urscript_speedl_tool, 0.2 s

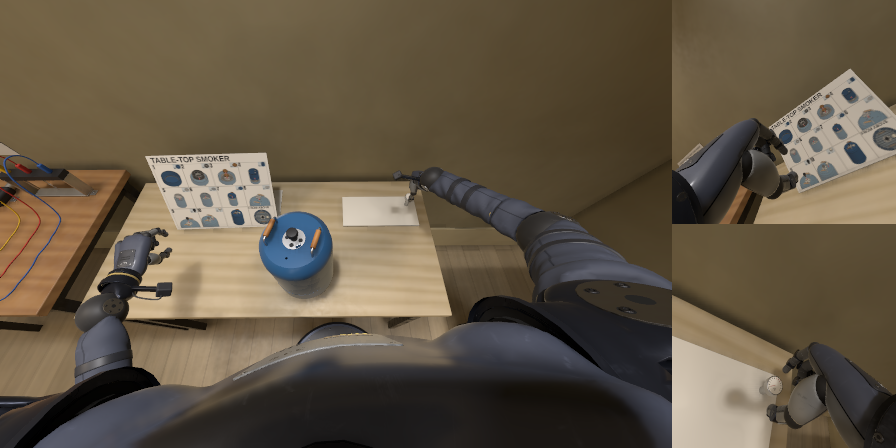R 297 709 554, 0 100 -1, 21 1 98, 34, tips 15 13 125, 15 80 125, 6 44 74, -10 40 66, -22 39 60. L -472 563 264, -10 82 57, 14 58 -81, 17, tips 16 -25 124, 15 -69 125, 7 -44 74, -10 -40 65, -21 -40 59. Base. Head -10 60. Camera 824, 0 87 50, 100 0 0

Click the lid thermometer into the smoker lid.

speedl(in_tool([-0.047, 0.053, 0.042, 0.01, 0.02, 0.20]), a=5) # right
rq_move(165) # right
set_thumb([0.000, 0.000, 0.000]) # right
set_index([0.000, 0.000, 0.000]) # right
set_middle([0.000, 0.000, 0.000]) # right
set_ring([0.000, 0.000, 0.000]) # right
set_little([0.000, 0.000, 0.000]) # right
speedl(in_tool([0.000, 0.000, 0.000, 0.00, 0.00, 0.00]), a=5) # left
rq_move(211) # left
set_thumb([0.000, 0.000, 0.000]) # left
set_index([0.000, 0.000, 0.000]) # left
set_middle([0.000, 0.000, 0.000]) # left
set_ring([0.000, 0.000, 0.000]) # left
set_little([0.000, 0.000, 0.000]) # left
set_base([0.000, 0.000, 0.00])
set_head([0.00, 0.00])
